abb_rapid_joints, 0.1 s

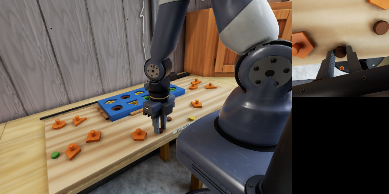R joints -29 36 128 0 16 19, 282 126 36, 0 0 -100, 18 -98 0, 25. Torso joints 474. Base. Camera -75 392 372, 78 -47 -42, -54 -84 -6
MoveAbsJ [-29.5,36.1,127.8,0.0,16.0,19.2], vmax, fine, tool0;
g_MoveTo 25.4;
Set_torso [473.8];
Set_base [0.0,0.0,0.0];

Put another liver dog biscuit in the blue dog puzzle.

g_MoveTo 18.7;
Set_base [0.2,-0.1,0.0];
